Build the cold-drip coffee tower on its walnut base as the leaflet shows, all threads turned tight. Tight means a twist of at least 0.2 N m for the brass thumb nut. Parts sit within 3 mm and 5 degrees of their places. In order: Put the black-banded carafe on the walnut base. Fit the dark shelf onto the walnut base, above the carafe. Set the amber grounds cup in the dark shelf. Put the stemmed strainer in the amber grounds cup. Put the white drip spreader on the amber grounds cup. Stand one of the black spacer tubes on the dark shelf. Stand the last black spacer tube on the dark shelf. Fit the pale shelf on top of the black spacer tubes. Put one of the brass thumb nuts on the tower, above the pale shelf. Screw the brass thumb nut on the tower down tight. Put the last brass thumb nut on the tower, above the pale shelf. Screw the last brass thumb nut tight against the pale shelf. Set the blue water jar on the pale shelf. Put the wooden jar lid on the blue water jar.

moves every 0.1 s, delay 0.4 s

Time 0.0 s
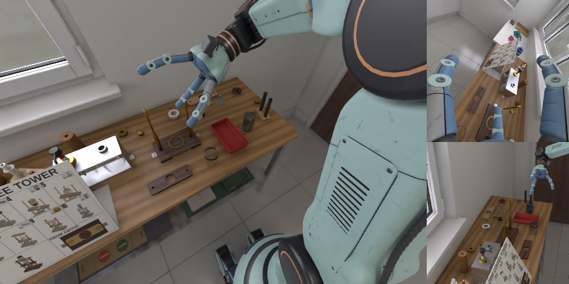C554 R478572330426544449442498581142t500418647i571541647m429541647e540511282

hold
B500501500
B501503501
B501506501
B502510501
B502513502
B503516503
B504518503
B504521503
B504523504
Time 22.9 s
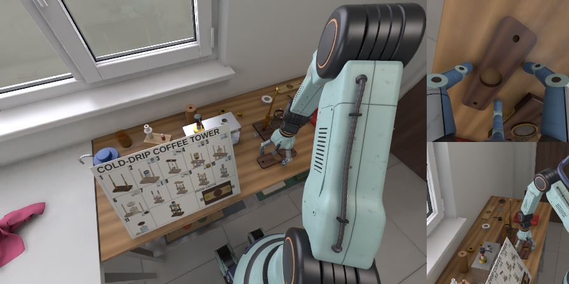C554 R571677359500600500460500592100t500442646i550528647m450529647e557536320

Rt500502500i497498500m503498500
Rt500507499i494497499m506497499
Rt500514498i491495498m509495498
R500501499i490494498m510494498
R500492500t500512499i489492498m510492499
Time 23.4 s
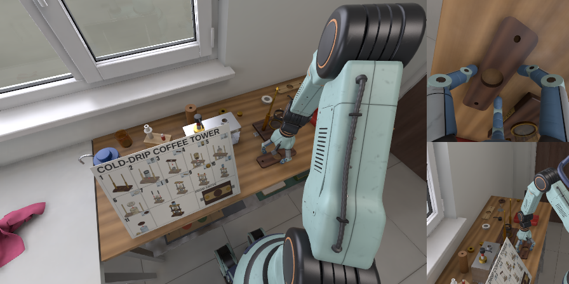C554 R571677359500600500460500592079t500449647i539523647m460523647e557536320

R500481501i492492499m507492499
R502468505i495492499
R504458509i496492499m504493499
R507450513
R509445517
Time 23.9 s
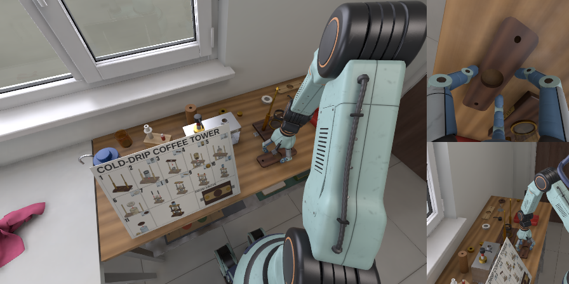C554 R571674359500600500460500592070t500453646i533522646m466522646e557536319

R511444520500500499500i497491499m503492499
R512445521
R513445521
R513445522
R513446522
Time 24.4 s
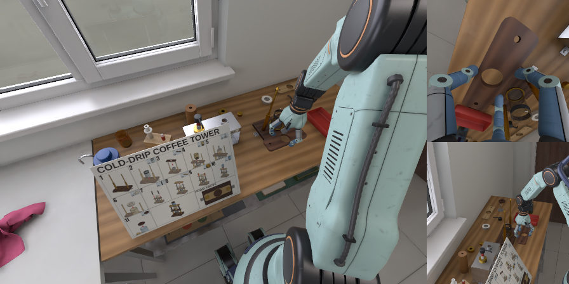C554 R576645367500600500460500592069t500453647i533522646m466522646e555523306

R514446521t500513498i497491499m502492499
R512452518
R510460515
R508470511
R505481507i498491499m501492499
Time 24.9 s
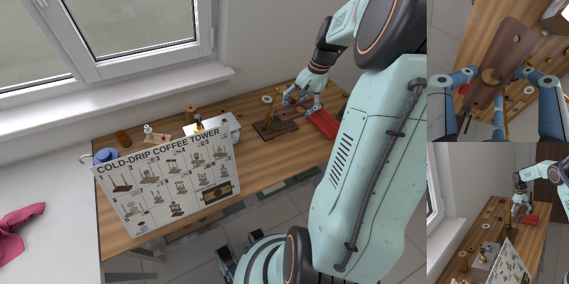C554 R583615379500600500460500592069t500453647i534521646m466522646e556521301

R502492503
hold
R500500500
hold
Rm500491500
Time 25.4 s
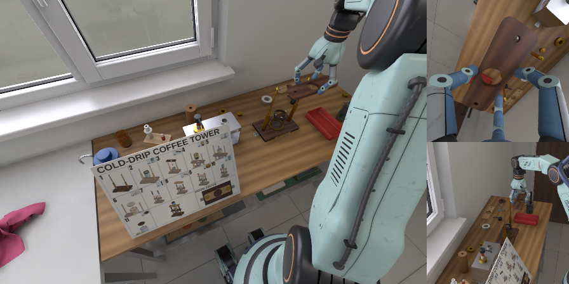C554 R587601384500600500460500592069t500453647i534521646m466522646e558521303

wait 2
R496501509
R491503519
R487506528
R486508532
R488508528
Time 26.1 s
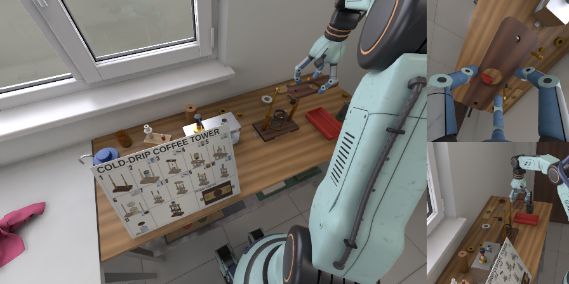C554 R587601384500600500460500592070t500452647i534521646m465521647e558522303

R490507522
R493508515
R496510510500500501500
R498507505
hold
